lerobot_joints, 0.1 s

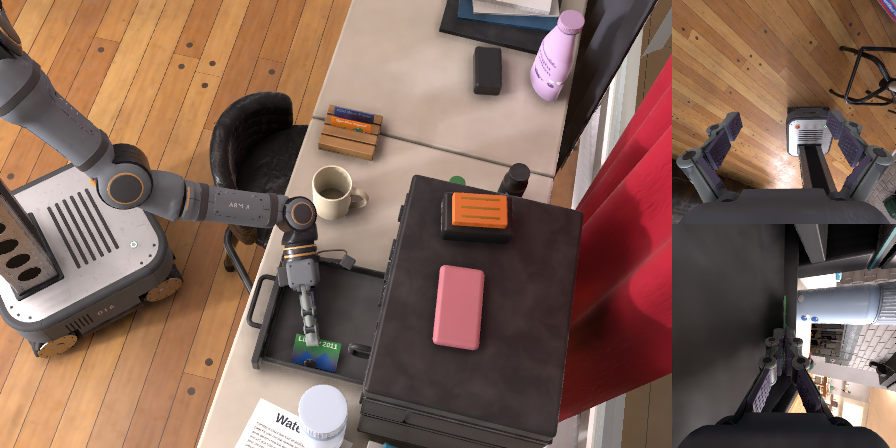R joints 17 34 41 -34 -76 30, 344 -725 51, -34 -85 -40, -31 -30 90, 1. L joints 49 0 48 0 -97 0, 641 216 130, 0 0 -100, 0 -100 0, 106. Torso joints 738. Camera 122 -1111 1499, 24 35 -91, 85 -52 2
{"right_j1.pos": 17.5, "right_j2.pos": 34.1, "right_j3.pos": 41.3, "right_j4.pos": -34.3, "right_j5.pos": -76.2, "right_j6.pos": 29.8, "right_grip.pos": 1, "left_j1.pos": 49.0, "left_j2.pos": 0.0, "left_j3.pos": 48.4, "left_j4.pos": 0.0, "left_j5.pos": -97.4, "left_j6.pos": 0.0, "left_grip.pos": 100, "t1.pos": 737.8}

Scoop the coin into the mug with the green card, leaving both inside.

{"right_j1.pos": 16.9, "right_j2.pos": 34.7, "right_j3.pos": 42.2, "right_j4.pos": -32.2, "right_j5.pos": -75.8, "right_j6.pos": 29.4, "right_grip.pos": 0, "left_j1.pos": 49.1, "left_j2.pos": 0.0, "left_j3.pos": 48.2, "left_j4.pos": 0.0, "left_j5.pos": -97.3, "left_j6.pos": 0.0, "left_grip.pos": 100, "t1.pos": 737.8}
